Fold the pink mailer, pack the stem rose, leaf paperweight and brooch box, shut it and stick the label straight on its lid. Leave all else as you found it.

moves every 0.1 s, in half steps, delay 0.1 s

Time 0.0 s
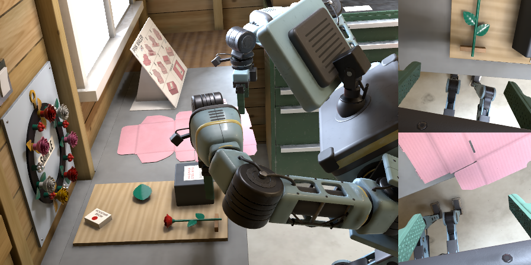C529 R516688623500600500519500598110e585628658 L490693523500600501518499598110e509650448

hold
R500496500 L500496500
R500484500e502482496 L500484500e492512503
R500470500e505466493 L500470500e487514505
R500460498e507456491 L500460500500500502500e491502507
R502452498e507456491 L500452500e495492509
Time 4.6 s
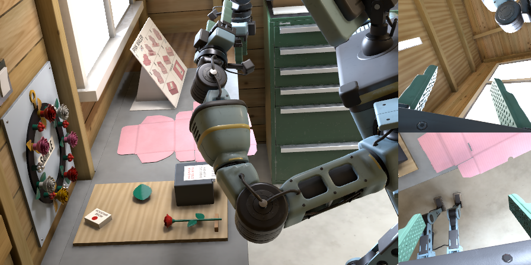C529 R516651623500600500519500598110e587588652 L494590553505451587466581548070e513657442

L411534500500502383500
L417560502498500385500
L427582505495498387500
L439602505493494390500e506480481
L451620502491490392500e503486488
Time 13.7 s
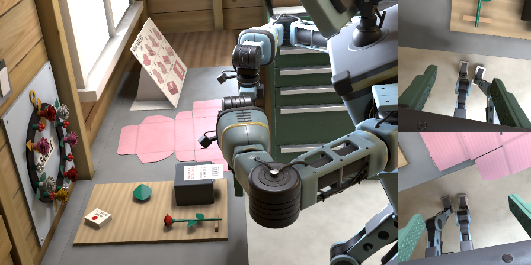C529 R519696610500600500515500599110e555645680 L506696524499600500515500599070e520648449

B507469507
B508467508
B508465508
B508464508
B509464508
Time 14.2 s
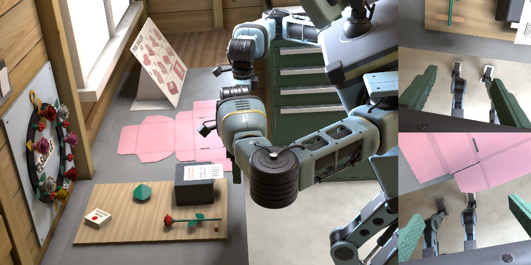C529 R516696626500600500512500599110e550645697 L506696539499600500512500599070e521648465

B509463508
B509462509
B509460509
B510460509
B510460509
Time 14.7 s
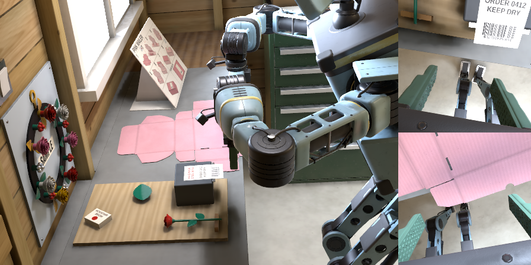C529 R512696644500600500509500600110e543645716 L504696556499600500509500600070e522648483

B510460509
B509460509
B509460509
B509460509
B509460509
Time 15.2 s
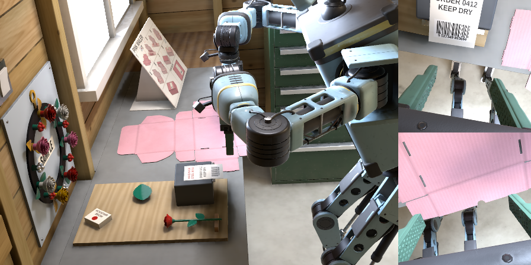C529 R507696662500600500506500600110e535645736 L502696575499600500505500600070e522648502

B509461509
B509462508
B509463508
B509464508
B508465508
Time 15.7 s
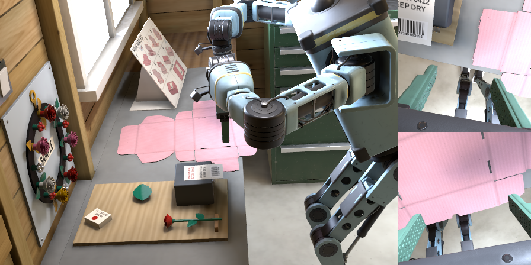C529 R501696680500600500502500600110e528645754 L499696593499600500502500600070e522648520

B508467508
B508468507
B507469507
B506471506
B506474506
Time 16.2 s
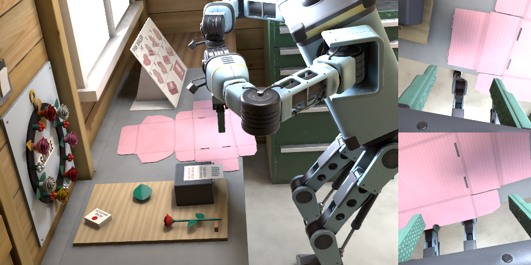C529 R496696695500600500500500600110e521645769 L497696607499600500499500600070e522648536

B506476505
B506477505
B505479505
B504482505
B503484504
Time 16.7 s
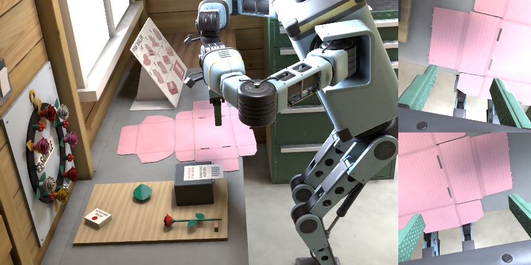C529 R492696705500600500498500600110e515645780 L494696618499600500497500600070e521648546

B503486503
B503489502
B502492502
B501494501
B501496501
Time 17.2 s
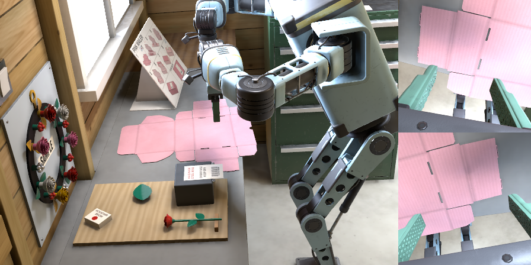C529 R490696710500600500497500600110e513645784 L493696623499600500496500600070e520648551

hold
hold
hold
hold
hold
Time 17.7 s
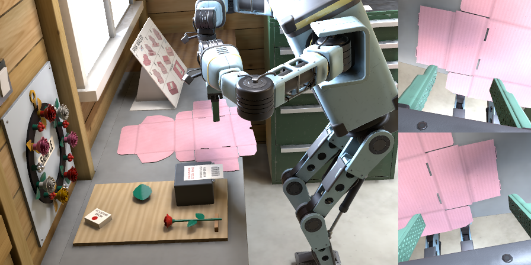C529 R490696711500600500496500600110e513645785 L493696623499600500496500600070e520648551

hold
R491516477496474502500 L512514516500524500510
R479534453493446505500 L528526534500548500500
R471546436491428507500 L539538547500566500500
R468548428489418509500 L542542553500576500500
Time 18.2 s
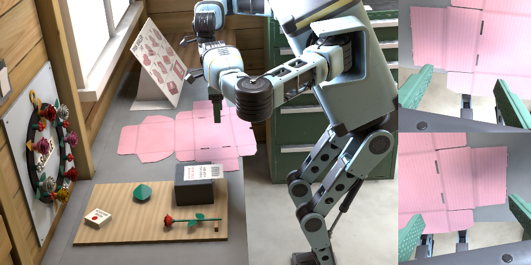C529 R487701704498600497471503596110e509649779 L497699628499600500520500598080e518651555

R469552426487414509500e473526453 L544544556498580500500e473520541
R469554424487414509500e476526451 L546542556498580500500e471518545
R467552424487414510500e476530447 L546544554500580500500e472522547
R469556426487414510500e480534445 L546546554500580500500e474526549
R472562434486418512500e486536452 L542548551500576504500e477526556
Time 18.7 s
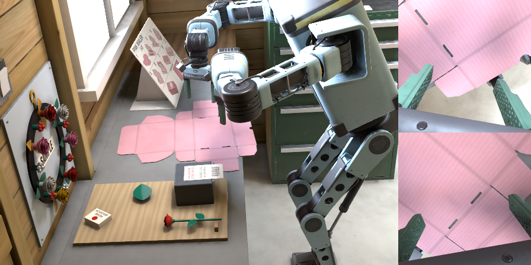C529 R479715684499599483411506545110e502657765 L509712643500600500581500558080e510657567

R476570445486426512500e493540459 L540554549499572508500e479528556
R486568464489448509500e499538474 L534566538496560516500e484532550
R492554481493472507500 L525570527496544520500
R497540494496488503500 L514560516498526514500
R500528498 L505544507501510508500
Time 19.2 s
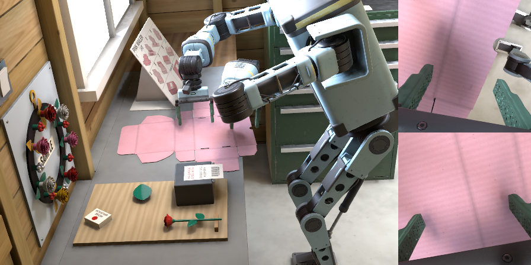C529 R474731673501597475400500496110e502666758 L518728653488599499599512506080e507665580

R500514500 L500524500
L500508498500500500500
hold
hold
L498500500
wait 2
L496500500
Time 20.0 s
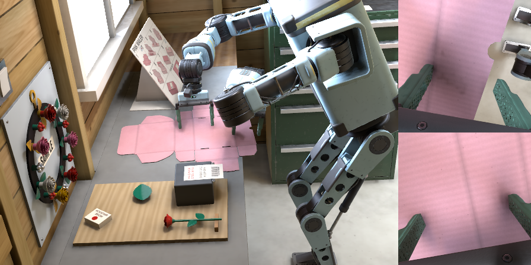C529 R474732673501597474400500496110e502666758 L518732654486599499599514504080e507667580

hold
hold
hold
R502516500 L484502500499500508500
R502518500 L472500499498500514500
L476488499501500510500
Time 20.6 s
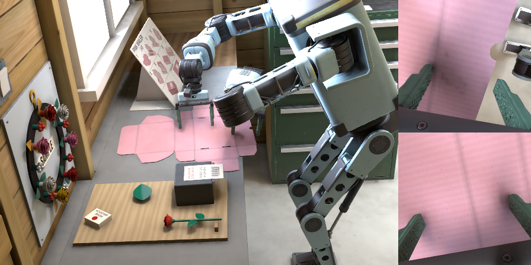C529 R474732673501597474400500496110e502666758 L516733654482598499598518504080e507667580

L486474498502500504500
R502520500 L482460500500500504500
L478452499499500506491
L472450501
R504520500 L464454502502498504484
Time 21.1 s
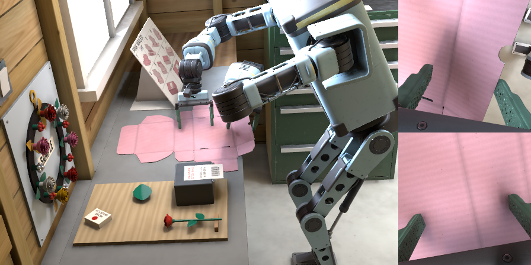C529 R474732673501596474400500496110e502666758 L513724653479598499598521503073e506661579

L452466500503498494500
L440478499502498486487e502472482
L442492499501498488500e501480490
L448504498500500496496
L452516496
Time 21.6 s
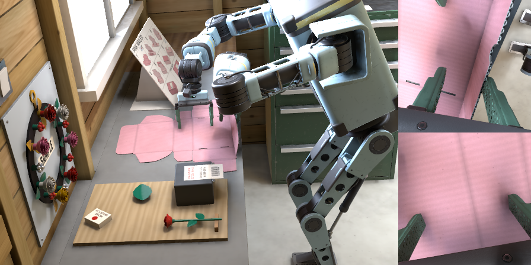C529 R474732673501596474400500496110e502666758 L502717653487599500599513504045e506655576

L456526497
L462532497
L470532498
L482524498
L496508498
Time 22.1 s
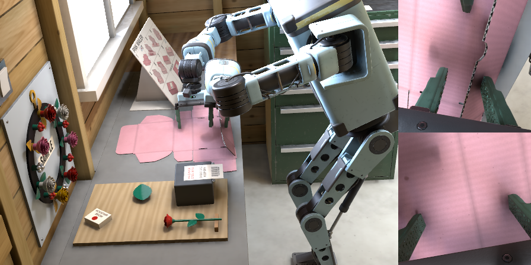C529 R474732673501596474400500496110e502666758 L493723653487599500599513504044e506658577

L515478490500496496500
L529452479501492490530
L520440466501484488500
L499444454501472488500
L463460439501454488500
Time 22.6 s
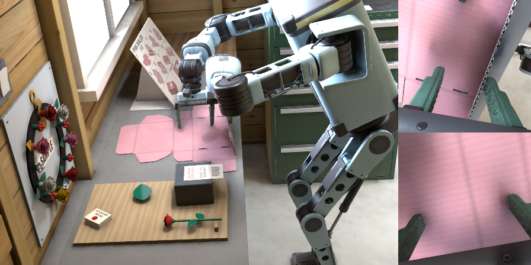C529 R474732673501596474400500496110e502666758 L497714647493600500599507513067e508653569

R504516502502502498466 L432480431503440490500e524484452
R491498507506516497500 L411498437503434494500e518492468
R476480513511534493500 L401510448502432496500e508502487
R454476517513560490500 L396520463504432498500e497510506
R443488519516580488500 L392528473504432500500e489514521
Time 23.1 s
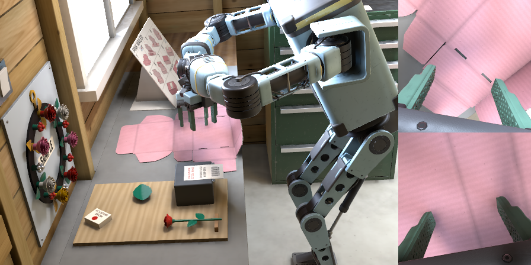C529 R470729675500598479401503514076e501664756 L477711632500600501576499565074e512652563

R436496511511592493500 L390532479504430502500
R435502502506594499500 L390532479502430502500
R436506498504594500500e491500459 L392536479502432502500
R434504496506594503500e492496453 L395538482504436502500
R436506496505592505500e490498444 L413550488504446500500
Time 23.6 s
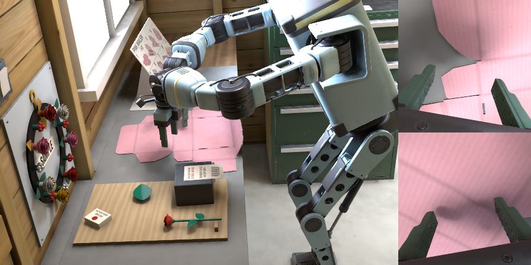C529 R453729677491599490446503584076e498663745 L448720625498600503522498598074e506657575

R444512497504584502500 L436562494504460498500
R462522499502556502500 L462558501502476500500
R482534500502526502500 L483548504502490502500
R496526500 L496526503500498502500
hold
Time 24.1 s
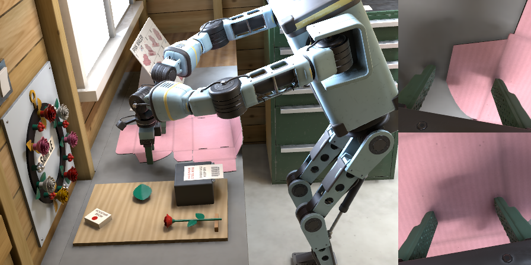C529 R442732676486599499496500600076e498665736 L436733624498600505495495600074e504664586

L498506502
hold
L496504503
R500520500 L494504519502500500500
L490502535502498500500
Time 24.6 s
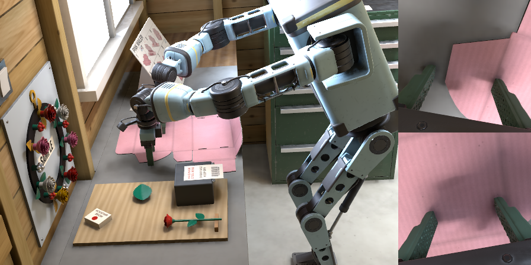C529 R442732676486599500496500600076e497665736 L436733624498600504495496600075e504664588

L492496533496500500500
L496490516490500499500
L496484514488502501500
R500520500500500500500 L496484516484502500500
L498484518482500498500
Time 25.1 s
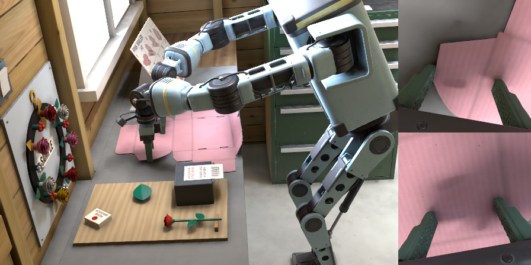C529 R442732676486599500496500600076e497665736 L435731628498600495495505600075e502661595

L498484520484500498500
L497488522484502500500
L498492518488502501500
L500498500510500499500e501492476
L500508480534500500500
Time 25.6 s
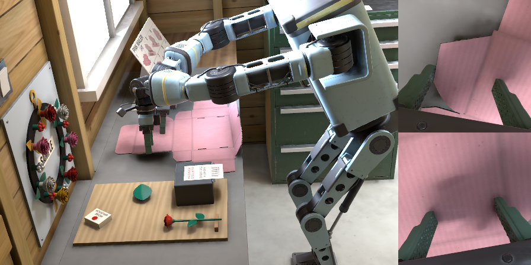C529 R442732676486599500496500600076e497665736 L435727630499598480495520598076e501659600

L501522478548500502500
L499528490550500502500
L497512506546500501500
L496490514542500503492
L497474510540500503500
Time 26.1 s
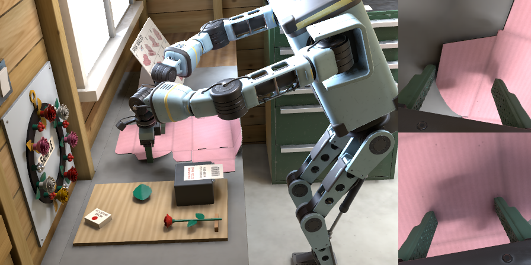C529 R442732676486599500496500600076e497665736 L435730628497598521495479598073e506665582

L499468512542502503485
L499472508544502501500
L499484508548500502483
L494506499547496508500e530538469
L490520497545492513500
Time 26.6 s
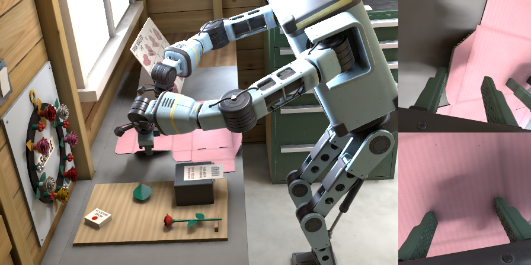C529 R442732677486599500497500600076e497665736 L435724628494582558496442582036e512672572

L492518497529492510500
L496508498510496503464
hold
hold
hold
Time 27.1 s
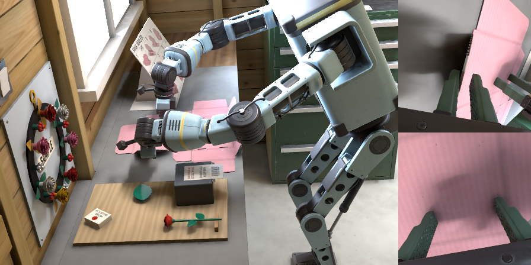C529 R442732677486599500497500600076e497665736 L434726627487571570496429571003e515676570

hold
hold
R504516498500498500528
R516496500
R538480503
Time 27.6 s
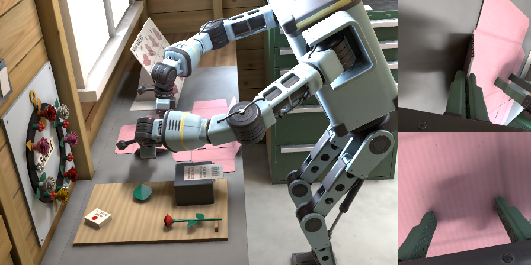C529 R443732677486599500496500600094e497665737 L434726627487570570497429571002e515676570

R568476506500500504500 L498502502
R597488512499500506500e508494567
R613502511500498504500e513500564
R613504511500498504500e514506552
R613506511502500504500e513512542
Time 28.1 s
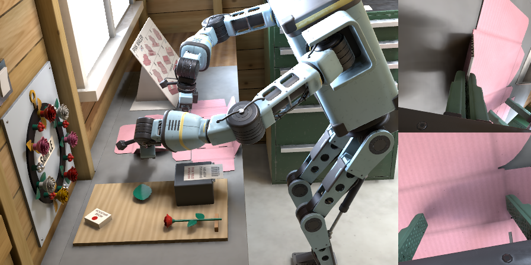C529 R468729679481598499496500600104e500664753 L434726628487570570497429571002e515676571

R613504511502500504500e512512534
R611508511500500504500e513516524
R600512510500500504500e512518516
R566522508
R532530504
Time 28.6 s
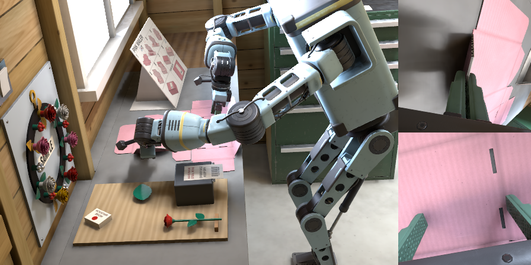C529 R494732682477597499496500600104e503669759 L434726628487570570497429571002e515676571

R510522501
hold
hold
L510474499505512511500
L523446497511526525500
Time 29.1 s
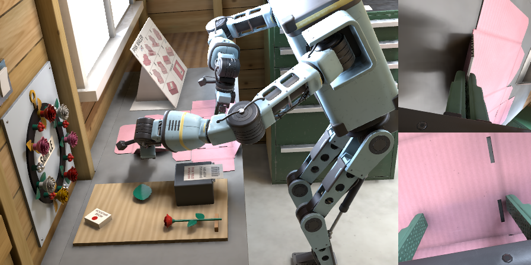C529 R494732682476597499497500600104e503669759 L434725627486569571500428570002e516676569

L535432494518540532500
L541434493524548533500
L547440496524556537500
L551448496520560539500
L551458496516564536500
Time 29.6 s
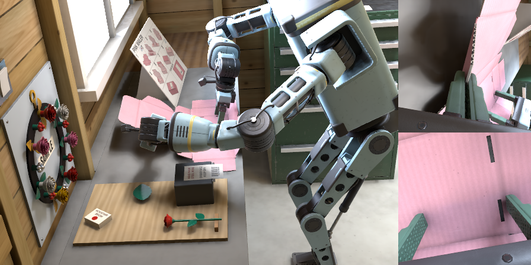C529 R495732682476597499496500600104e503669759 L444709625497551586551426545002e521678562

L553464498512564532500e480486516
L560468501505556529500e492484499
L568470502498546530500e513490475
L578478503495530528500
L586488504491518525500
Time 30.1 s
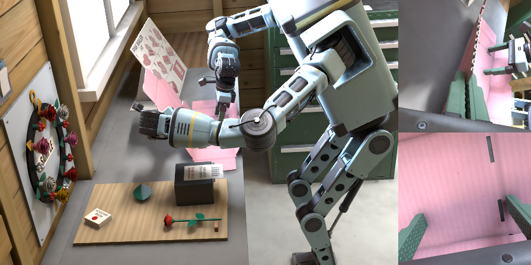C529 R495732682477597498496501600104e503669759 L459700624515551585584449515003e525677556

L592500507491510523500
L593514511493506523500
L585528512495504522500
L573538511495502522500e567496458
L553536510494500517500
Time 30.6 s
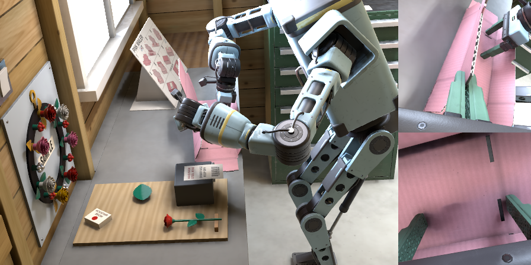C529 R495732682477597499495500600104e503669759 L480702624500557582596476516002e546677539

L533530510495502509500
L515524510496502502500
L505516509
L485504508496498483500
L459488507496492465500
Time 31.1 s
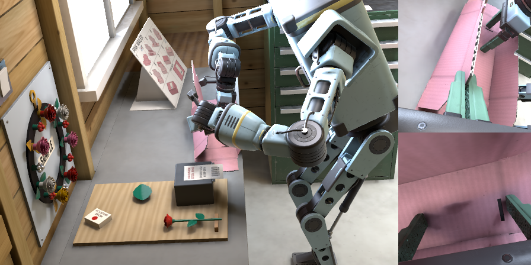C529 R495732682477597499495500600104e503669759 L483704624497557582596480518002e549676538

L437480507495488455500
L425482507496484451500
L418492508498480451500
L414502510501476454500
L414512510505474454500
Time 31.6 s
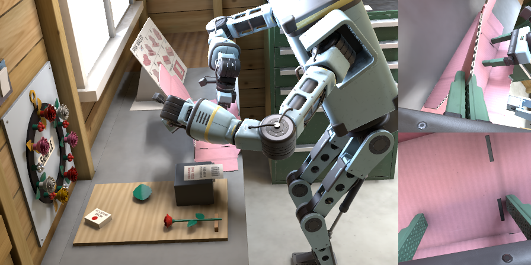C529 R495732682477597499496500600104e503669759 L464700624509558581577444532002e530675550

L416522510509472457500
L438520511510476469500
L471510509506486487524
L489502505
Le503498494
